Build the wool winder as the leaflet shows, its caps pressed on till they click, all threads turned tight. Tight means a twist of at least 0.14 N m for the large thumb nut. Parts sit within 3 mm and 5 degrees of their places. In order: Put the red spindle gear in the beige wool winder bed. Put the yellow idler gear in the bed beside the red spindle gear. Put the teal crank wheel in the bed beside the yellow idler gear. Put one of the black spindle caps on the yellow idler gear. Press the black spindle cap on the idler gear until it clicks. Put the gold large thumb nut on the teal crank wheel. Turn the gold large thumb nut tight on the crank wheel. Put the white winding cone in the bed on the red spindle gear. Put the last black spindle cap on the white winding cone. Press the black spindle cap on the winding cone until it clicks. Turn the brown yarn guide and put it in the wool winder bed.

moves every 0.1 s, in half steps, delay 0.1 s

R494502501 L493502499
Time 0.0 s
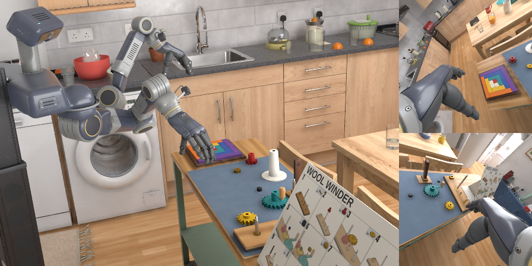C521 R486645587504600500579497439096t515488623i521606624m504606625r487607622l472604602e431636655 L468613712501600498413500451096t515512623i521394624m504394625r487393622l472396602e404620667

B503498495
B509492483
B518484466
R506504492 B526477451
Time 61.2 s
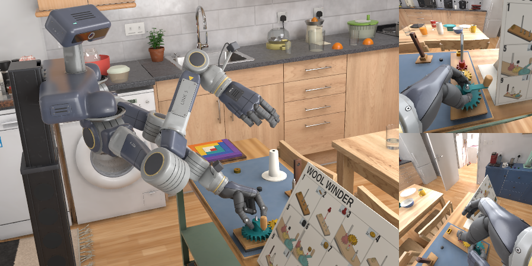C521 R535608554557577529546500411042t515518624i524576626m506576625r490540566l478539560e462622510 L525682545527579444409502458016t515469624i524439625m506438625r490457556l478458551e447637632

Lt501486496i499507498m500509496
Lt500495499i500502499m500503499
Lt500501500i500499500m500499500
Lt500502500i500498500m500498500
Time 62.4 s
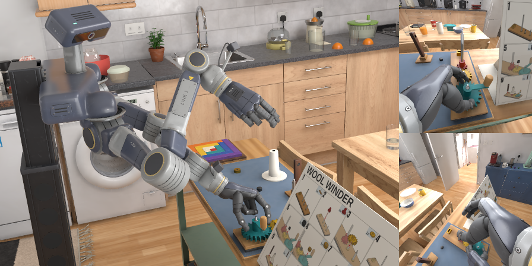C521 R535608553557577529546500411042t515518624i524576626m506576625r490540566l478539560e462622511 L525683545527579444409501458050t515485624i524421625m506420625r490459563l479461557e447637632

L491498508r500500502l500500502
L488494518r500500502
L482486534
L480472559r500501501e534504569
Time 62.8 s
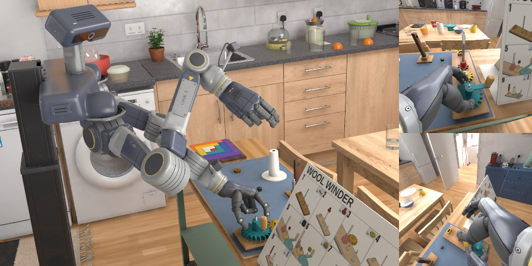C521 R535608553557577529546500411042t515518624i524576626m506576625r490540566l478539560e462622511 L524681549527578444409502458050t515485624i524421625m506420625r490459565l478461559e449639637

R496502505 L479460579500500500500e537502590
R500514510e519502515 L480452590e531502598
R507532516499498502500e512494510 L481448593500500500500e522502596
R521560525495496509500e514484511 L483446593e515498595
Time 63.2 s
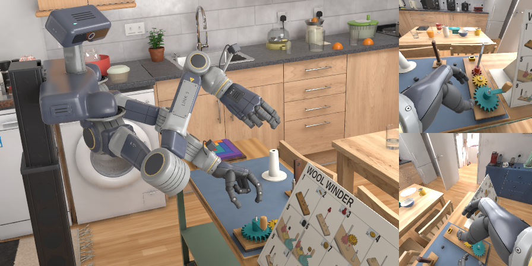C521 R537612555556577529547500412042t515518624i524576626m506576625r490540566l478539560e461622510 L521671567528578444410502457050t515485624i524421625m506420625r490460566l478461559e456639658

R533580535492492516500e532492527 L487446591e508496594
R539590540489490522500e551506545 L491444593e503494591
R543592543488490524500e561510555 L491444593499500502500e497492588
R543590543485490524500e564510563 L492444592e493490585
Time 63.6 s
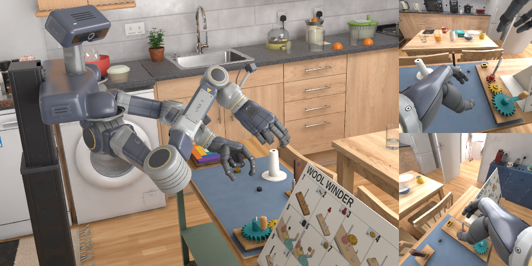C521 R544629562544586527552500414042t515518624i524576626m506576625r490540566l478539560e464621512 L519660585528578444410502457050t515485624i524421625m506420625r490460566l478461559e458638673

R541590542484490526500e566510570 L492442592e488490581
R539592540482490524500e566508577 L492442592500502500500e485488578
R541590542482488524500e565508585 L493440590e480488574
R541590542482488524500e565512595 L496442590499500502500e477488569
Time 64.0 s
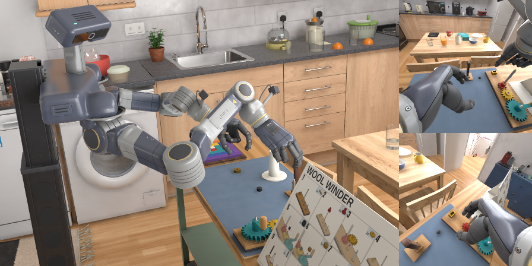C521 R555652572522596516559500419042t515518624i524576626m506576625r490540566l478539560e476624524 L518645608528577443409502458050t515485624i524421625m506420625r490460566l478461559e454634695

R541592542484490523500 L496442590e475488565
R538594542483490520500 L496442590e472490562
R534590541485490519500e550530619 L496442590498500499500e470490558
R523572535487492513500 L494442589e468490554
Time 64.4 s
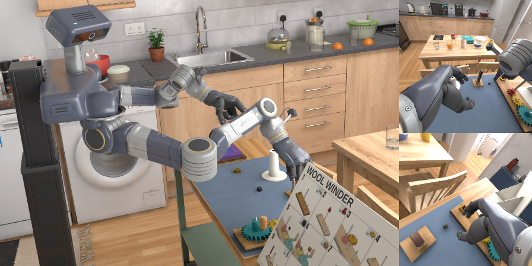C521 R564673580504600504565501424042t515518624i524576626m506576625r490540566l478539560e484628540 L519632628528577442409501457050t515485624i524421625m506420625r490460566l478461559e448630709

R513552529494494508500 L497440588e472490544
R504528517497496503500 L497440588499502502500e473488540
R497514513 L497442588
R493504512 L499440590497500500500
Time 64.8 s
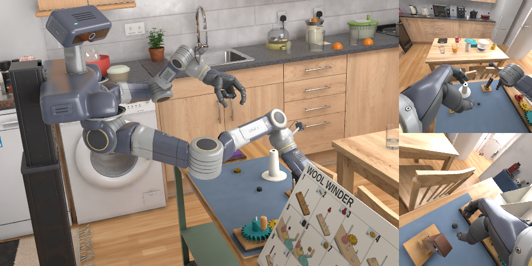C521 R568681583500600500566500425042t515518624i524576626m506576625r490540566l478539560e486631546 L519619648527576441409500458050t515485624i524421625m506420625r490460566l478461559e441625720

L500442585
L501456568
L501468550e497490503
L500482528
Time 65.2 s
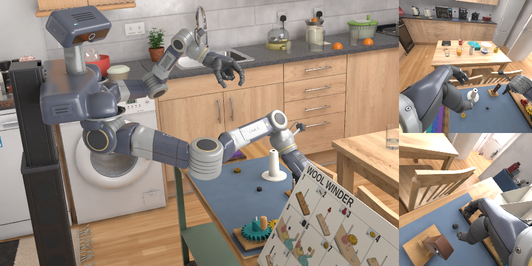C521 R568681583500600501566500425042t515518624i524576626m506576625r490540566l478539560e486631546 L520609664527576441409500458050t515485624i524421625m506420625r490460566l478461559e436622725

R489498514500494500500 L498492512
hold
hold
hold
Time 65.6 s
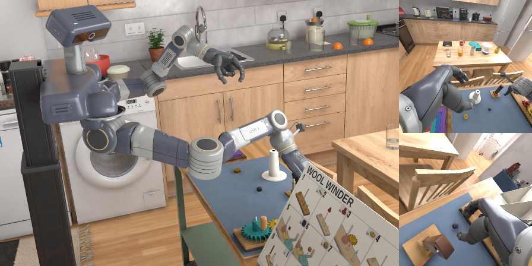C521 R568681583499600500566500425042t515518624i524576626m506576625r490540566l478539560e486630547 L520608666527576441409500458050t515485624i524421625m506420625r490460566l478461559e435622726

R489510514t500505500i500494500m500495500
R490524515
R490532515t500505500i500494500m500495500
R490534515501494498500t500505500i500494500m500495500
